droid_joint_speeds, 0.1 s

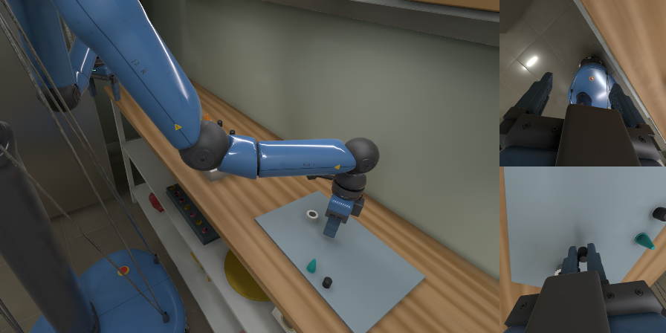R joints 34 25 71 0 -95 32, 500 -495 52, 0 -1 -100, -91 -42 0, 17. L joints 58 -12 127 0 -113 -17, 227 449 116, 2 4 -100, 66 -75 -1, 94. Torso joints 784. Base. Camera 9 -704 555, 55 61 -57, 78 -61 10

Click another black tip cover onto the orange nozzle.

[-0.34, -0.38, 0.78, 0.08, -0.38, 0.00, 0.92, 0.01, 0.00, 0.00, 0.00, 0.00, -0.01, 0.00, 0.000, 0.000, 0.000, 0.00]
